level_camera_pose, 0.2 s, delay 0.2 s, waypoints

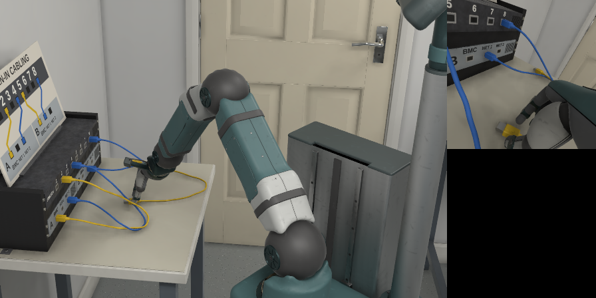R -227 928 1592, -39 92 -3, -8 0 100, 11, tips 15 28 124, 15 66 125, 6 44 74. Base. Camera 949, 1 44 90, 100 -1 0
R443732648461592497492500600011t500500500i500500500m500500500 B500500500

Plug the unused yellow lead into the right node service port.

R442734648461592497492500600010t500502500i500498500m500500499
